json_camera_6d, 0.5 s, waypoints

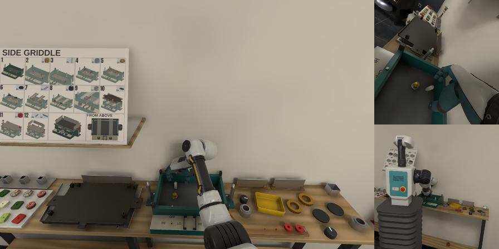R -40 253 760, -3 85 53, -96 -18 23, 61, tips 15 9 124, 24 85 125, 6 85 125, -10 40 69, -21 39 59. Base. Head -13 28. Camera 680, 0 -87 -49
{"arm": {"position": [-0.040, 0.253, 0.760], "rotation": [-0.291, 0.499, -0.816, -0.956, -0.182, 0.229], "gripper": 0.061, "thumb": [0.015, 0.009, 0.124], "index": [0.024, 0.085, 0.125], "middle": [0.006, 0.085, 0.125], "ring": [-0.010, 0.040, 0.069], "little": [-0.021, 0.039, 0.059]}, "base": [0.000, 0.000, 0.000], "head": [-0.228, 0.491]}

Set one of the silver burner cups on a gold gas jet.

{"arm": {"position": [0.127, 0.247, 0.688], "rotation": [-0.293, 0.478, -0.828, -0.956, -0.161, 0.245], "gripper": 0.062, "thumb": [0.015, 0.008, 0.124], "index": [0.024, 0.085, 0.125], "middle": [0.006, 0.086, 0.125], "ring": [-0.010, 0.040, 0.066], "little": [-0.021, 0.039, 0.059]}, "base": [0.000, 0.000, 0.000], "head": [-0.228, 0.491]}
